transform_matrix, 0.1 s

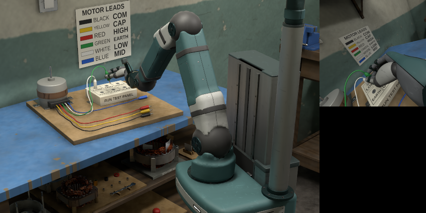R 177 -635 133, 68 -68 -27, -70 -71 3, 6, tips 15 35 124, 24 56 125, 5 57 125. Base. Camera 706 1190 760, -35 -86 -37, -93 38 0
matrix: 0.215 -0.699 0.682 0.177 -0.165 -0.714 -0.680 -0.635 0.963 0.034 -0.269 0.133; gripper: 0.006; thumb: 0.015 0.035 0.124; index: 0.024 0.056 0.125; middle: 0.005 0.057 0.125
base: 0.000 0.000 0.000

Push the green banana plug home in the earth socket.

matrix: 0.009 -0.699 0.715 0.195 -0.092 -0.713 -0.695 -0.648 0.996 -0.060 -0.071 0.122; gripper: 0.000; thumb: 0.018 0.061 0.114; index: 0.022 0.044 0.120; middle: 0.005 0.045 0.119
